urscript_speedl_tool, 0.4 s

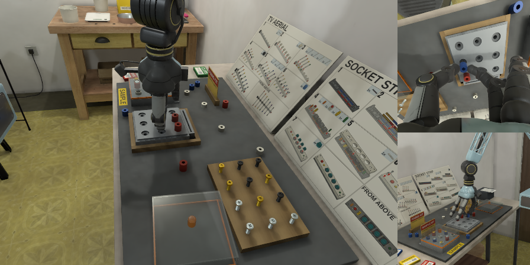R -71 389 552, 0 100 5, 0 -5 100, 15, tips 0 -21 176, 30 108 170, 0 18 178, -30 109 170. Camera 483, 5 61 79, 100 -7 0

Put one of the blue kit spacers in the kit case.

speedl(in_tool([0.002, -0.001, 0.009, 0.00, 0.00, 0.00]), a=5)
rq_move(254)
set_thumb([0.000, 0.000, 0.000])
set_index([0.000, 0.000, 0.000])
set_middle([0.000, 0.000, 0.000])
set_ring([0.000, 0.000, 0.000])
